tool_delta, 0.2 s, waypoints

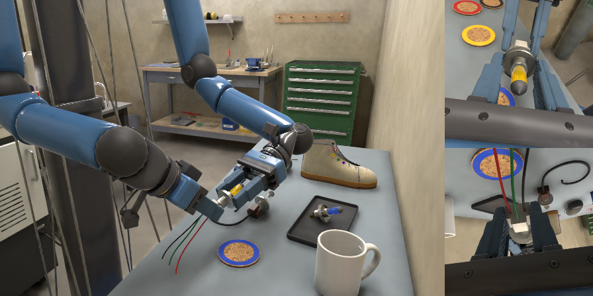R -25 322 561, 55 69 46, -63 -1 78, 30. L 16 312 596, -71 34 -62, -66 0 75, 40. Base. Camera 436, 0 33 94, 100 0 0

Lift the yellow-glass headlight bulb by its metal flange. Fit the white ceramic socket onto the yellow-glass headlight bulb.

R493500502497497496471 L500501507500500500490 B499500500
